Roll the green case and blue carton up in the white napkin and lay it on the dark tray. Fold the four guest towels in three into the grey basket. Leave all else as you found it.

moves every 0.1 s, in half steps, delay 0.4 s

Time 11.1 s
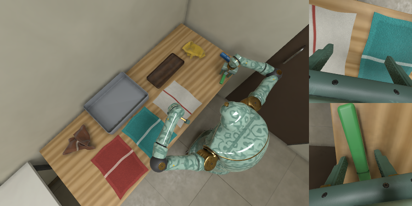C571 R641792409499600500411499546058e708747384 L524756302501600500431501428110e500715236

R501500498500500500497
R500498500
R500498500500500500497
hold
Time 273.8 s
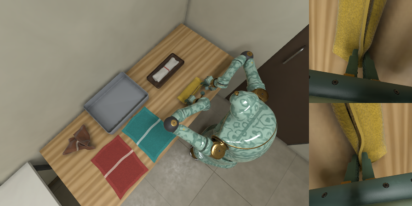C571 R591791388458583536443445561008e664745420 L556791350462584539564555446011e519727290

R497490501 L495490503
R497478503500500500500 L495476503
R495468503502500501500 L495466503501500503500
R495460503503500503500 L493458502
R492458504 L491456503503500503500
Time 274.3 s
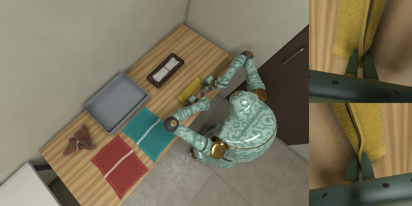C571 R591790388459584536442445561008e664745420 L556791350462584540564554446011e519727290

R490454505503502503500 L490454505503500503500
R486450504505500504500 L487450506503500505500
R482444505504500506500 L482444505504500506500
R477438505506500506500 L477438505506500506500
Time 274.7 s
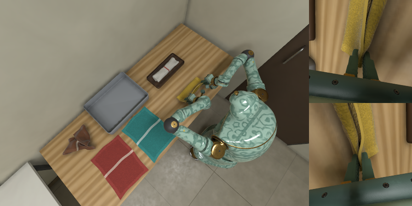C571 R590783389458583537443444560008e664741420 L554783351461583540563556446010e519723288

R471434505506500506500 L471434505506500506500
R467434506506500506500 L467434506506500506500
R463440509506502506500 L464440507506498506500
R461444508506502506500 L461446508
